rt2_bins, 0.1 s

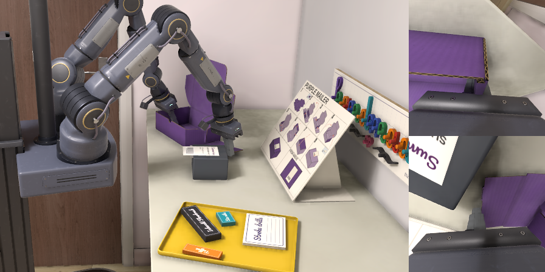R 561 -133 878, 25 4 -97, -32 95 -5, 0. L 487 252 870, 45 9 -89, -19 98 0, 9. Base. Camera -141 -1544 1518, 37 86 -35, 93 -38 4

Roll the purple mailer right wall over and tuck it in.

0 127 131 135 132 115 126 255 128 128 128 128 128 128 241 128 128 128
